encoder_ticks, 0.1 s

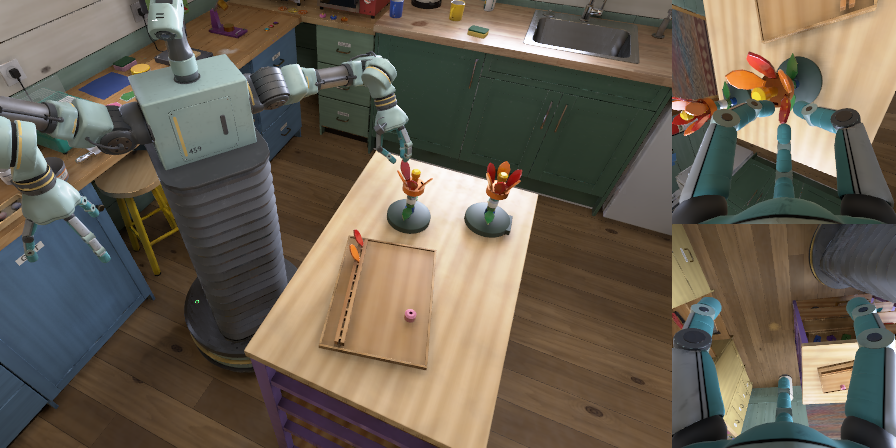R joints -16 128 30 111 -85 103 93, 377 -351 347, 0 0 -100, 0 100 0, 142, tips 0 -82 147, 71 41 147, -71 41 147. L joints 139 102 -115 133 -138 115 -120, 352 481 227, 45 10 -89, -33 -91 -26, 26, tips 0 21 146, 18 -10 147, -18 -10 147. Torso joints 403. Base. Camera 1126 -170 991, -60 34 -73, 49 87 0
1860,3509,2394,3310,1086,3214,3110,142,0,-82,147,71,41,147,-71,41,147,3633,3204,737,3558,478,3351,679,26,0,21,146,18,-10,147,-18,-10,147,403,0,0,2048

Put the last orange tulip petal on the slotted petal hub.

1859,3510,2395,3308,1086,3214,3109,142,0,-82,147,71,41,147,-71,41,147,3607,3037,712,3574,521,3308,730,26,0,21,146,18,-11,147,-18,-10,147,403,0,0,2048
